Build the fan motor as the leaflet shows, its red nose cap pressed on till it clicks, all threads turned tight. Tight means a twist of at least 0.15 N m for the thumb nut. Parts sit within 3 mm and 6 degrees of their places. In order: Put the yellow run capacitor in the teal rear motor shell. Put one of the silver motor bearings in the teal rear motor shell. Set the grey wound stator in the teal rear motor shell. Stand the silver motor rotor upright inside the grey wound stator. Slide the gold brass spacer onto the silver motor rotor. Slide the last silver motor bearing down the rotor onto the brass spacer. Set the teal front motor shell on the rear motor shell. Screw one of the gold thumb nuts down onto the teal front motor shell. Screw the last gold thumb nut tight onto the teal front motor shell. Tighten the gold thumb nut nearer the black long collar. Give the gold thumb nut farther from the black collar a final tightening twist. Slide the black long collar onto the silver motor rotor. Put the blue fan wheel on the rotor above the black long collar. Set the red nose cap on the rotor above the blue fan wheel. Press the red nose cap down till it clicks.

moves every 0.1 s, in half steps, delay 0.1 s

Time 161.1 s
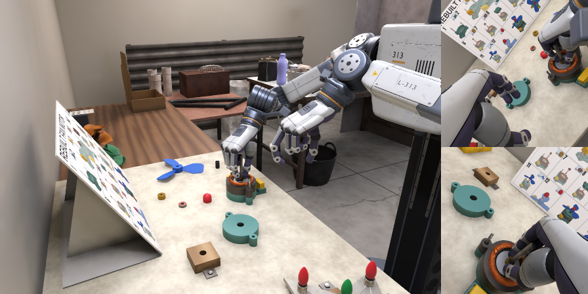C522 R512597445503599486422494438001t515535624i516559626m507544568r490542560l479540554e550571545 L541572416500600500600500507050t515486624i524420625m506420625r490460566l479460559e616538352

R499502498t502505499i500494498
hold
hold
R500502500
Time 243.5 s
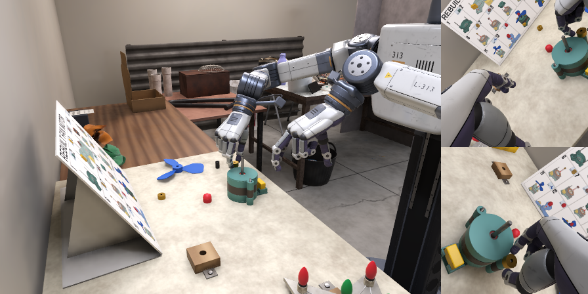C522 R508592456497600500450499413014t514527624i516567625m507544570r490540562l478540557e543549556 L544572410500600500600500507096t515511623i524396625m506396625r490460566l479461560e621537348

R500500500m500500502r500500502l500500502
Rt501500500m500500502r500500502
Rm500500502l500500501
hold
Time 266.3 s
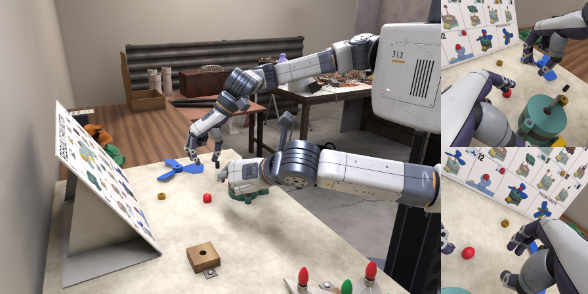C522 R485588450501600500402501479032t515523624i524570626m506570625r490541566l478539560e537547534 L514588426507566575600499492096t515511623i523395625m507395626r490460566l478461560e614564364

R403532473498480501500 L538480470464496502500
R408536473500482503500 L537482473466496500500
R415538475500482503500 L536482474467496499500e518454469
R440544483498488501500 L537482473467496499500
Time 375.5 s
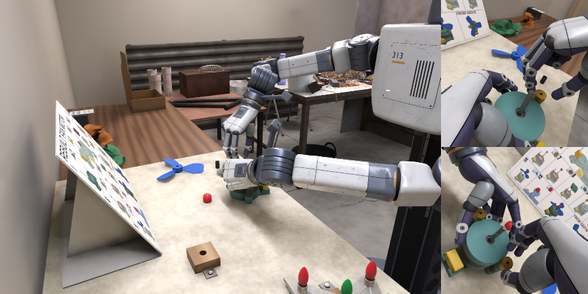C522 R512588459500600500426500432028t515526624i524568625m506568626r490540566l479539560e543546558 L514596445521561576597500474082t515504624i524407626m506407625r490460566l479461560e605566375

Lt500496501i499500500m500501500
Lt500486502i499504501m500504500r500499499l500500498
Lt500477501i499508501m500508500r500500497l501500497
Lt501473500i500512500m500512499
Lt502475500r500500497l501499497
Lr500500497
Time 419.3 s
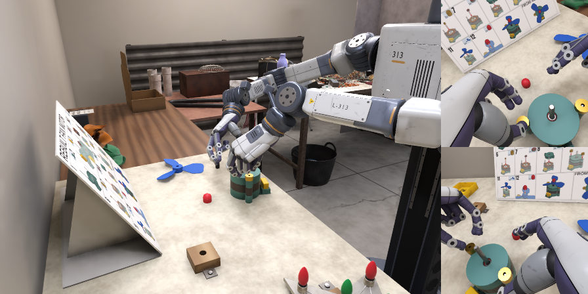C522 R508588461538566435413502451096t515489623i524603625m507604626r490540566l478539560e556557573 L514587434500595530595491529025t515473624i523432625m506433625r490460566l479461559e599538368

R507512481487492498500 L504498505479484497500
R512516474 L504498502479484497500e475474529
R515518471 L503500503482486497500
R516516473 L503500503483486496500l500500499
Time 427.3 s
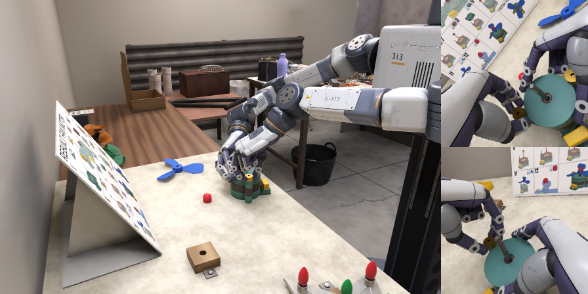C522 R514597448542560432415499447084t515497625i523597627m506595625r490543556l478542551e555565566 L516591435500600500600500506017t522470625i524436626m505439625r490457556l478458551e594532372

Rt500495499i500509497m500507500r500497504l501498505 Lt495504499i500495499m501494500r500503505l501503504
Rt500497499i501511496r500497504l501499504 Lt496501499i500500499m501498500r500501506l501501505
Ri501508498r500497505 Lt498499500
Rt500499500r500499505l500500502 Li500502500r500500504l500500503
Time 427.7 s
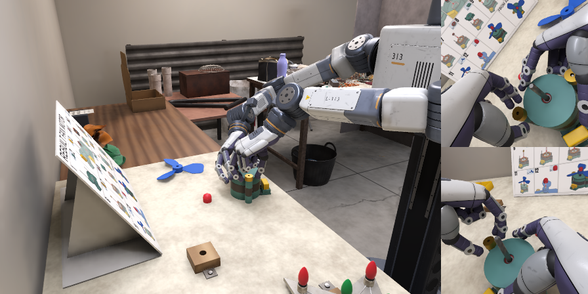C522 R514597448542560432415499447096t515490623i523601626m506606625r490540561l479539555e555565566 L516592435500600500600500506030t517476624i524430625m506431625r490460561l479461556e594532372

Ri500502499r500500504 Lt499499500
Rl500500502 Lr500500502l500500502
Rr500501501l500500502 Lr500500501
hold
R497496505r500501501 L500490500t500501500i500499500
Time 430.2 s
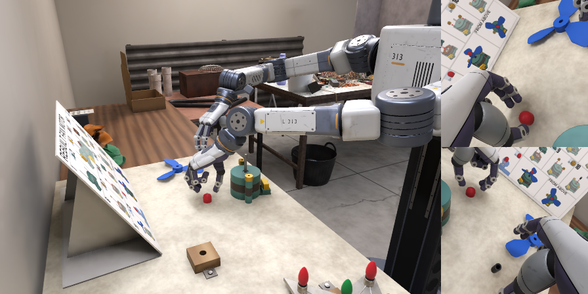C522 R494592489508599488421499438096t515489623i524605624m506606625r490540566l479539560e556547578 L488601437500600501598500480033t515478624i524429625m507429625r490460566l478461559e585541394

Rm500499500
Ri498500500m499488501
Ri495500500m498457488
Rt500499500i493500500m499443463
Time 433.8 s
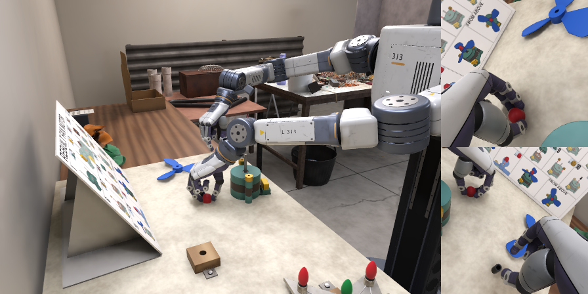C522 R494592489508599488421499438014t515526624i515567626m506544575r490540566l479538560e556547578 L488608437500600501598500480016t515470624i524442625m506437625r490460561l479460555e585545396

Lt501492498m500505499l500500498
Lt500497499i500502499m500502499r500500499l500501500
Lt500501500i500499500m500499499r500500502l500501502
Lt500503500i500497500m500497499r500500502
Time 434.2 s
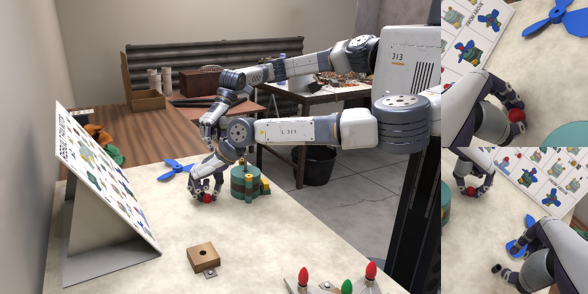C522 R494592489508599488421499438014t515526624i515567626m506544575r490540566l479538560e556547578 L488608438500600501598500480016t515471624i524442625m506437625r490460559l479460554e585545396

Lt500504500i500495500m500495500l500500501
Lt500505500i500489500m500494500r500500502l500500502
Lt500502500i500492500m500497500
Lm500499500r500499503
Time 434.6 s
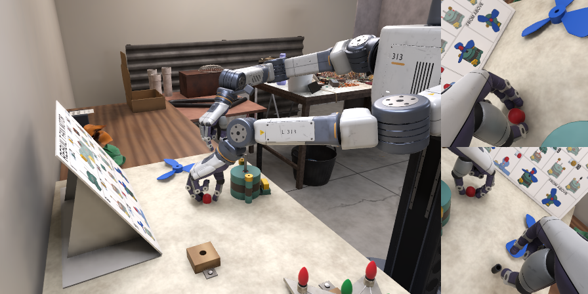C522 R494592489508599488421499438014t515526624i515567626m506544575r490540566l479538560e556547578 L488608438500600501598500480028t515476624i524434625m506432625r490460562l478461556e585545396

Lr500500502l500500502
L500500497r500500502
L500500494t500496500i500502500m500503500r500500502l500500502
L500500494t500495500i500504500m500504500
Lm500504500
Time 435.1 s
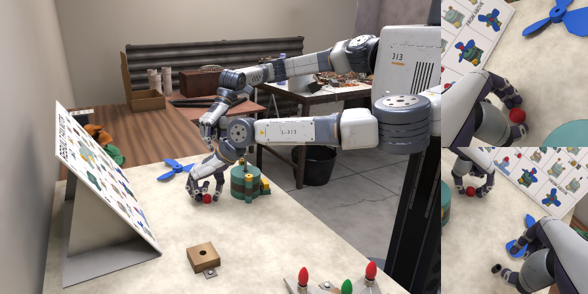C522 R494592489508599488421499438014t515526624i515567626m506544575r490540566l479538560e556547578 L488608437500600501598500480028t515475624i524432625m506432625r491460565l478461559e585545395

Lt500496500i500504500m500504500
Lt500496500i500504500m500504500
Lt500501500i500504500m500499500
Lt500499500i500499500m501500500
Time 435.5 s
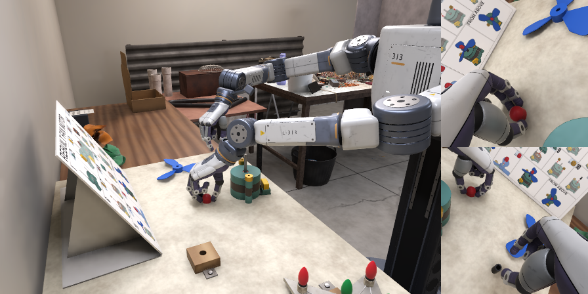C522 R494592489508599488421499438014t515526624i515567626m506544575r490540566l479538560e556547578 L488608437500600501598500480019t515470624i524437625m506436625r490460566l478461559e585545395

Lt500493498i500501499m500503499r500500499l501500499
Lt501488497i499503499m500505498r500500497l501500497
Lt501492498m500504499
Lt501492498i499504499m500505498r500500497l501500497
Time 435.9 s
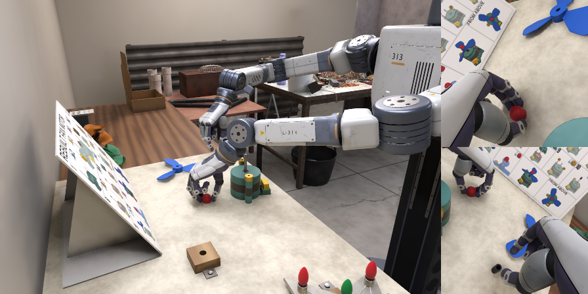C522 R494592489508599488421499438014t515526624i515567626m506544575r490540566l479538560e556547578 L488608437500600501598500480017t515469624i524437625m506436625r491460565l479461558e585545395

Li499505499r499500497l501500498
Lt500491497l500500498
Lr500500497l500500498
Ll500500498
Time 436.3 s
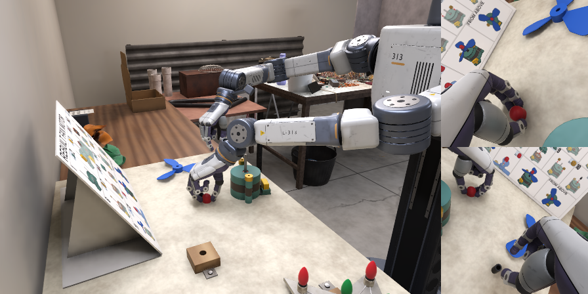C522 R494592489508599488421499438014t515526624i515567626m506544575r490540566l479538560e556547578 L488608437500600501598500480017t515469624i523437625m506437625r490460561l479461555e585545395

L500498500t501490497r500499497l500499498
R500508500 L502480499l500499498
R500514500 L505456496i500505498m500505498r500499498e500468482
R500518500 L524436488500498500500r500499498l500499499
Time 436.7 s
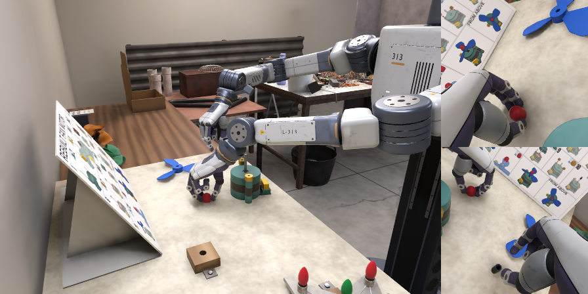C522 R494593489508599488421499438014t515526624i515567626m506544575r490540566l479538560e556547578 L489607437500600501598500480017t515469624i523437625m506437625r490459558l479460552e585544394

R500518500 L546428476500496500500t501489497m499506498l500499499
R502516499 L565434465500492500500t501488497r499499499l500499499
R500512497 L578444459500490500500t501487497i499506499r499498499
R500512500 L584452457502490499500m500506498
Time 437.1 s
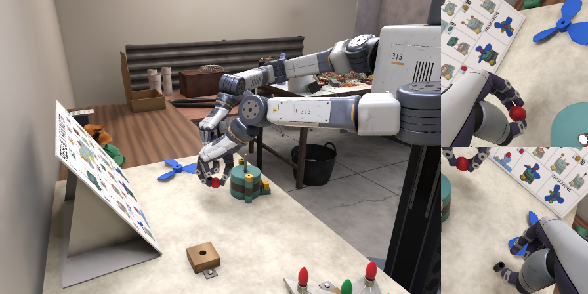C522 R494597489508599488421499438014t515526624i515567626m506544575r490540566l479538560e556548578 L497593432500600500599500483016t515469624i524438625m506437625r490458556l478459551e589535381

R500512500 L584454457502490499500i499506498e554464422
R500512500e500500500 L584454457500490497500
R500508500 L585454458500492497500e560472435
R500504500 L585450458500490500500e563474441
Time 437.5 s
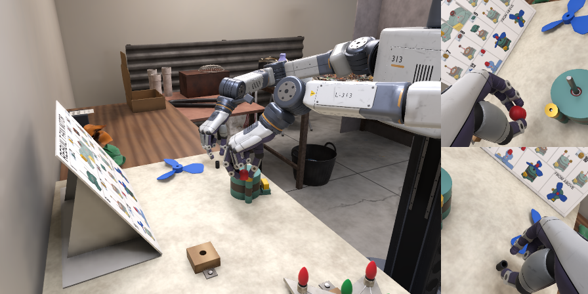C522 R494600489508599488421499438014t515526624i515567626m506544575r490540566l479538560e556550578 L515583423500600501600500491016t515469624i524438625m506437625r490457556l478458551e601527364

R502510499 L587458457500490497500
R499506498 L581454456500490497500
L580456458500490497500
R500504500 L568478465499492498500
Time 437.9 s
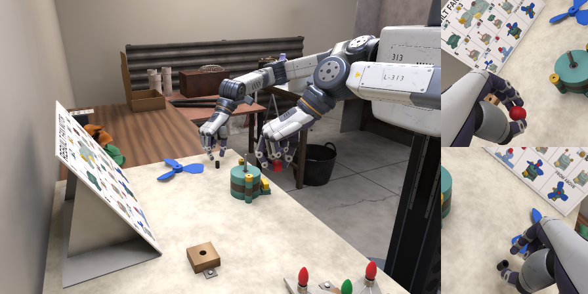C522 R494601489508599488421499438014t515526624i515567626m506544575r490540566l479538560e556550578 L533573414499600501600501498016t515468624i524438625m506437625r490457556l478458551e615522352

L547506478499496498500
L524516488t501490497
L506510495t501492498i499504499m500505498
hold
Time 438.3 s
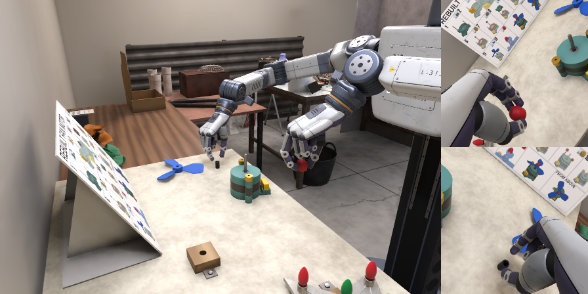C522 R494601489508599488421499438014t515526624i515567626m506544575r490540566l479538560e556550578 L544571408500600501600500502016t515469624i524438625m506437625r490457556l478458551e624522346

hold
R503512497 Lm500504499
R505522496
R503528497
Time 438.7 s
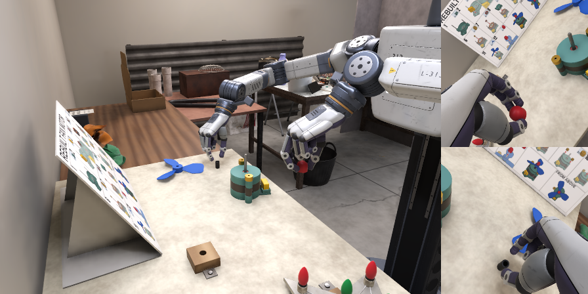C522 R494602488508599488421499438014t515526624i515567626m506544575r490540566l479538560e556550577 L543572408500600500600500502017t515469624i524437625m506437625r490457556l478458551e624522346

R502522499
R502512499
R500504500
hold
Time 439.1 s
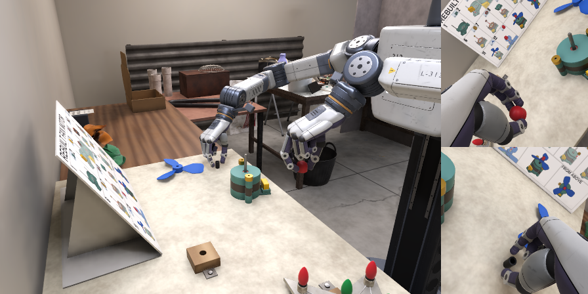C522 R495606488508599488421499438014t515526624i515567626m506544575r490540566l479538560e557552577 L543572408500600500600500502017t515469624i524437625m506437625r490457556l478458551e624522346

Rt500505500i500494500
hold
Ri500493499
Rt500504500i501493500
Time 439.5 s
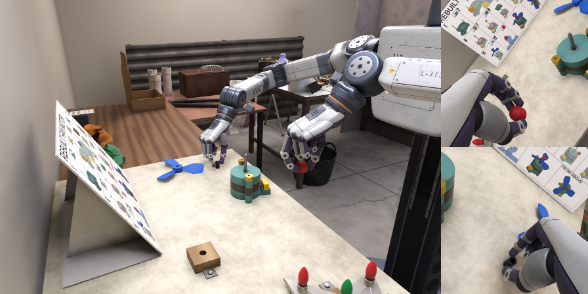C522 R495607488508599488421499438007t515531624i515562626m506544575r490540566l479538560e557552577 L543572408500600500600500502017t515469624i524437625m506437625r490457556l478458551e624522346

Rt500504500
Rt500504500i501494500
Rt500503499i500496498m500500499r500500499
Rt500507497i501492496m500500497r500500497l500501498
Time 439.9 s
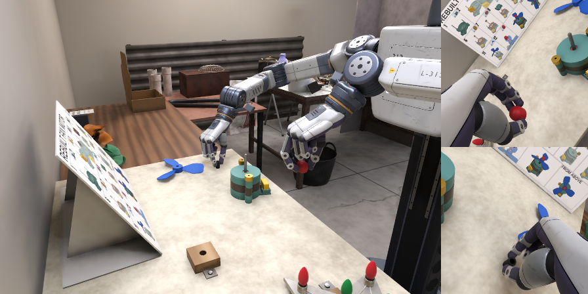C522 R495606488508599488421499438003t515532625i516557627m506544575r490540566l479538560e557552577 L543572408500600500600500502017t515469624i524437625m506437625r490457556l478458551e624522346

Rt501509497i502491496l501500497
Rt501510497m500500497r500500497l501500497
Ri501492498m500500497r500500497l501500497
Rt501509498m500500497r500500497
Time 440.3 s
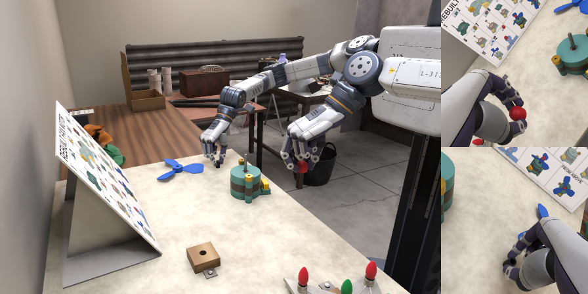C522 R495607488508599488421499438002t515533624i517556625m506544571r490540563l479539557e557552577 L543572408500600500600500502017t515469624i524437625m506437625r490457556l478458551e624522346

Ri501491497m500500497r500500497l500500498
R500496500m500500497r500500497l500500498
R502474496
R505448488m500500497r499501498l500501498
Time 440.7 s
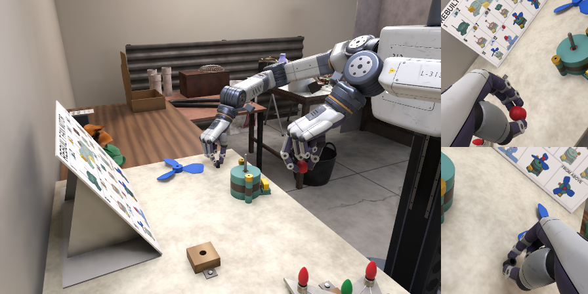C522 R495606488508599489421499438002t515533624i516556625m506544567r491540559l479539554e557552577 L543572408500600500600500502017t515469624i524437625m506437625r490457556l478458551e624522346

R518434463
R532430436m500500497r500501498e475488471
R536432422501500502500m500501498r500501499l500501499e468490459
R539434416
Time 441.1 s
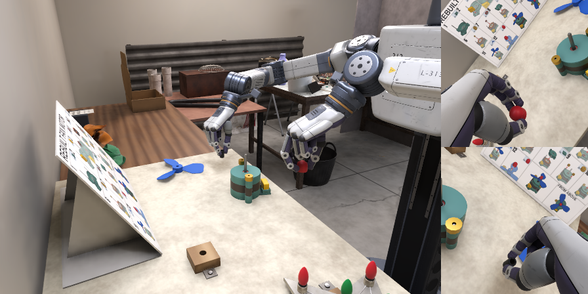C522 R499592478508599488421499438002t515533624i516556625m506544564r490541557l479540552e554550574 L543571408500600500600500502017t515469624i524437625m506437625r490457556l478458551e624522346

R540438418
R539434416500500503500t502509497m500500499r500501499l500501499
R537436418
R537442423
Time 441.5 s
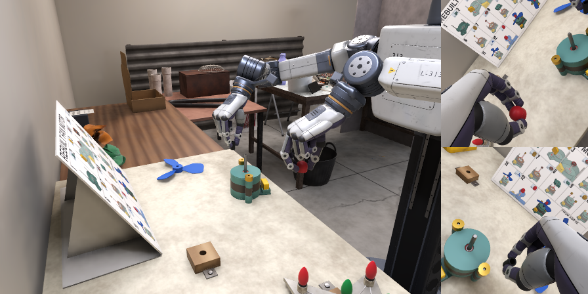C522 R508578461506599489421498438003t515533624i516556625m506545563r490542556l478541551e546549562 L543572408500600500600500502017t515469624i524437625m506437625r490457556l478458551e624522346

R529474438t501509498r499501499
R520506459
R510516481
hold
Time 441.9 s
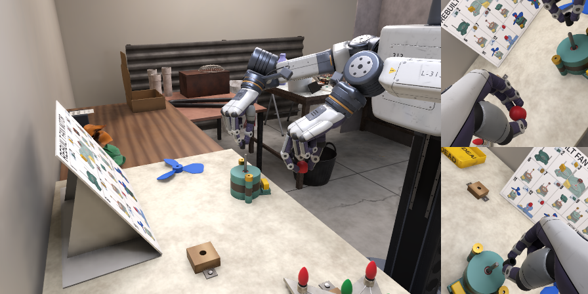C522 R513574449506599489421498438003t516533624i516556625m506545563r490542556l478542551e541548550 L543572408500600500600500502017t515469624i524437625m506437625r490457556l478458551e624522346

hold
hold
hold
R500502497
R503504495
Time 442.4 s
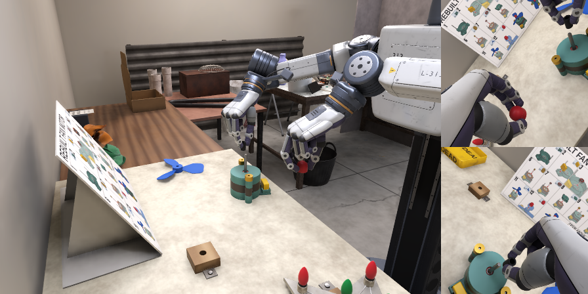C522 R513574449506599489421498438003t516533624i516556625m506545563r490542556l478542551e541549550 L543572408500600500600500502017t515469624i524437625m506437625r490457556l478458551e624522346

R505506493
R506506495
R505506496502500499500
R503508495
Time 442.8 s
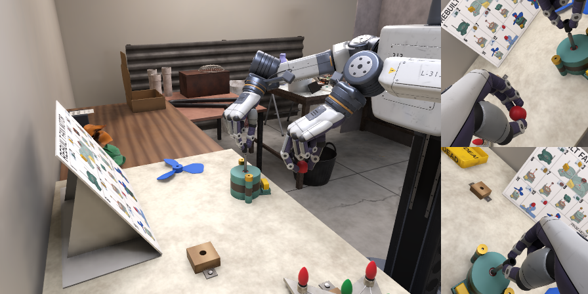C522 R514576448506599489421498438003t516533624i516556625m506545563r490542556l478542551e540550549 L543572408500600500600500502017t515469624i524437625m506437625r490457556l478458551e624522346

R502508496
R502510499
R500510500
R500510500 Lm500505498
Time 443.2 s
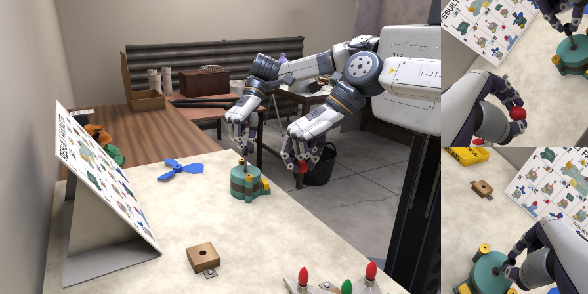C522 R514577447507599489421499438003t516533624i516556625m506545563r490542556l478542551e540550548 L543572408500600500600500502017t515469624i524437625m506437625r490457556l478458551e624522346

hold
hold
hold
R500518500e502502506
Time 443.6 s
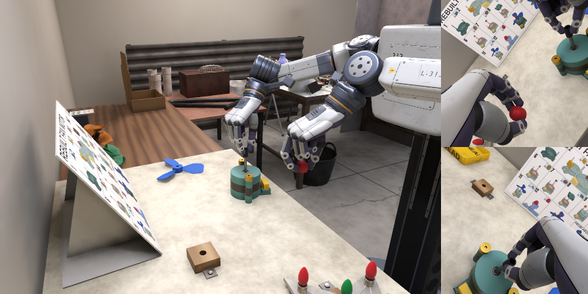C522 R514578447507599489421499438003t516533624i516556625m506545563r490542556l478542551e541551548 L543572408500600500600500502017t515469624i524437625m506437625r490457556l478458551e624522346

R500538500e505510506 Lt500490497
R498548501 Li499505499
R500548500
R500540500 Lm500506498
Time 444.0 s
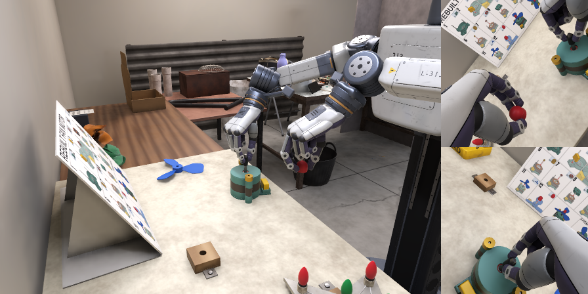C522 R514586447507599489421499438003t516533624i516556625m506545563r490542556l478542551e542553549 L543572408500600500600500502017t515469624i524437625m506437625r490457556l478458551e624522346

R500526500 Lt501489497
R500512500
Li499505498m500506497
hold
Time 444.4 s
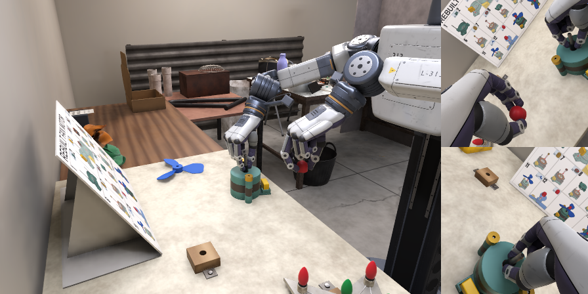C522 R514591447507599489421499438003t516533624i516556625m506545563r490542556l478542551e543556549 L543572408500600500600500502017t515469624i524438625m507437625r490457556l478458551e624522346

Lt501488496
Rt501507498i501494498
Rt500502499i500498499 Lt501487496i499506498
Rt500499500i500501500
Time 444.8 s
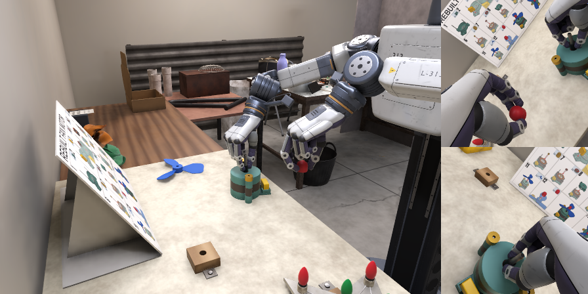C522 R514591447507599489421499438003t516533624i516556625m506545563r490542556l478542551e543556549 L543572408500600500600500502016t515469624i524438625m507437625r490457556l478458551e624522346

Rt500497500i500503500
Rt500495500i499505500
Rt500494500i499509500m500499505r500500503l500498504
Rt500498500i499506500m500499504r500499503l500499503
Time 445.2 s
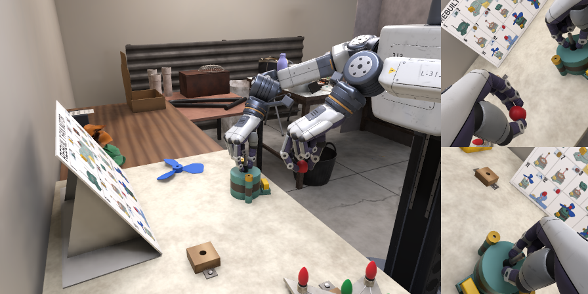C522 R514591447507599489421499438009t515529624i516561625m506545563r490542556l478542551e543556549 L543572408500600500600500502016t515469624i524438625m507437625r490457556l478458551e624522346

Rm500499507r500498507l501498506
R500494500t500499500i500502500r500499504l501500503
R500472500t500499500m500501504l500500503
R497446503t500495500i500505500m500501503r500500502l500500502
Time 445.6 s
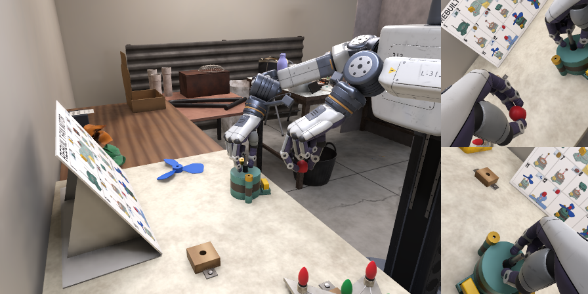C522 R515590447507599489421499438013t515527624i515567625m507543570r490541562l478540556e543556549 L543572408500600500600500502016t515469624i524438625m507437625r490457556l478458551e624522346

R481426514t500492500i500508500
R461426528503498500500m500500502r500500502
R439460545504498502500r500500502l501500501
R421506555505496503500m500499502e507484533
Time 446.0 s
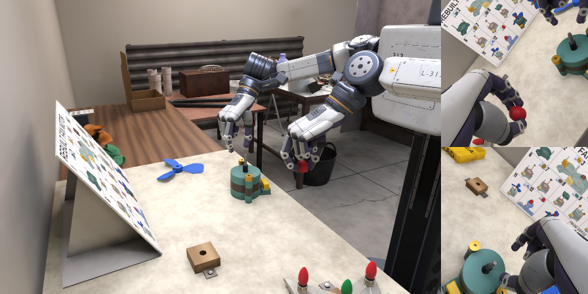C522 R509576451506599490422499438025t515519624i515574626m507544573r490541564l478540558e541549550 L543572408500600500600500502016t515469624i524438625m507437625r490457556l478458551e624522346

R413534562504496505500
R412540560504498505500
R416542559504498505500
R418542558504496505500
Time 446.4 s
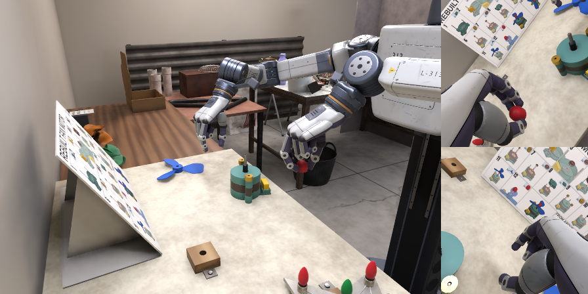C522 R490582464504600494423499436025t515519624i515575626m507543575r490541565l479540559e543548556 L543572408500600500600500502016t515469624i524438625m507437625r490457556l478458551e624522346

R416542559504496505500
R415542557504498505500
R416544556504498505500
R422548554505498503500
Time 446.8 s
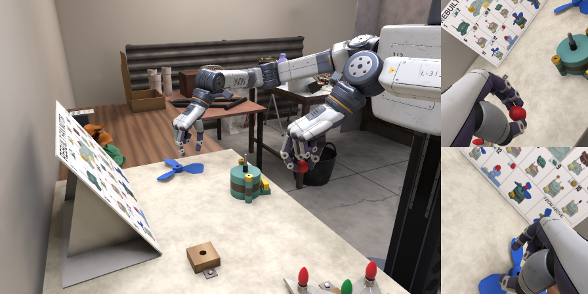C522 R472591477501600497425499434025t515519624i515575626m507543575r490541565l479540559e544550557 L543572408500600500600500502016t515469624i524438625m507437625r490457556l478458551e624522346

R446552539504498505500
R473552518
R490534506501500502500
hold
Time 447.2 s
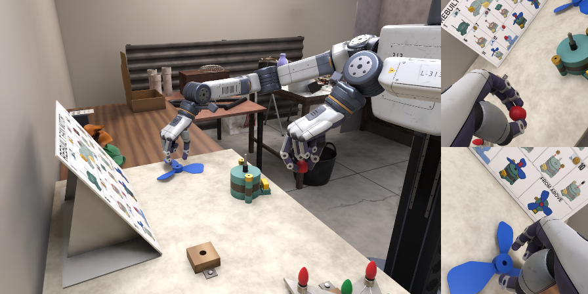C522 R462602484500600499426499433025t515519624i515575626m507543575r490541565l479540559e543553554 L543572408500600500600500502016t515469624i524438625m507437625r490457556l478458551e624522346

R502500499
hold
R502502499e500496503
R500508497500504500500e498496501
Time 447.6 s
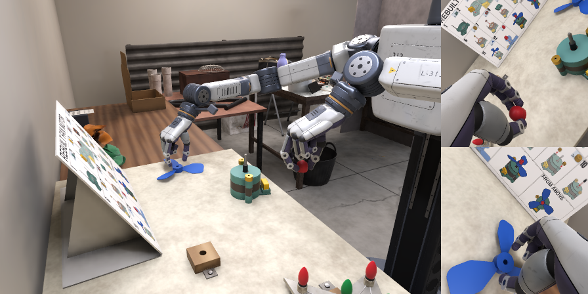C522 R462603484500600499426499433025t515519624i515575626m507543575r490541565l479540559e543553553 L543572408500600500600500502016t515469624i524438625m507437625r490457556l478458551e624522346

R500516494500508500500
R500520494500508500500
R502518496
R500512500
